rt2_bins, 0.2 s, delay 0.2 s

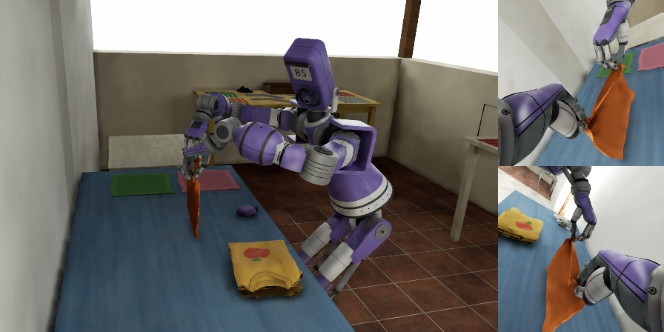R 557 -37 1043, 12 8 -99, 53 84 13, 0, tips 18 44 121, 22 60 125, 4 60 125, -12 55 122. L 589 153 1044, 10 -10 -99, -71 69 -14, 0, tips 16 -43 122, 21 -57 125, 4 -58 125, -12 -53 122. Base. Camera 820 1525 1560, -27 -91 -32, -96 27 5

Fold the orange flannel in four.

0 122 112 134 126 126 132 255 128 128 128 128 128 128 128 128 128 128 128 128 118 112 134 127 126 127 255 128 128 128 128 128 128 128 128 128 128 128 128 128 128 128
